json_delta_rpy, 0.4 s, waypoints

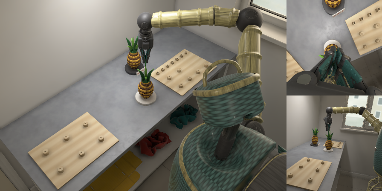R 743 -286 1041, 0 1 -100, -65 -76 -1, 4. Base. Camera -132 499 1997, 51 -45 -73, -66 -75 -1

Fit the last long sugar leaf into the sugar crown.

{"arm": {"position": {"x": -9.3, "y": 5.2, "z": -16.7}, "rotation": {"roll": -0.4, "pitch": -0.1, "yaw": -0.6}, "grip": 0.01}}
